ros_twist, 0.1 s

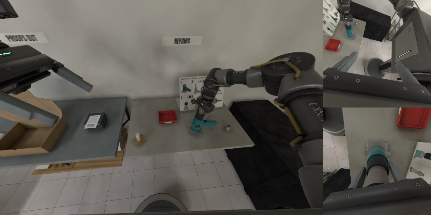R 614 -281 942, 0 0 -100, 92 39 0, 64. L 313 189 1344, -10 -74 -67, -99 1 13, 110. Base. Camera 131 -2 1495, 71 -2 -71, -2 -100 0

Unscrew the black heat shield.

right_twist: {linear: {x: 0.000, y: -0.010, z: 0.010}, angular: {x: 0.00, y: 0.00, z: -1.92}}
right_gripper: {position: 0.064}
left_twist: {linear: {x: 0.000, y: 0.000, z: 0.000}, angular: {x: 0.00, y: 0.00, z: 0.00}}
left_gripper: {position: 0.110}
cmd_vel: {linear: {x: 0.000, y: 0.000}, angular: {z: 0.00}}
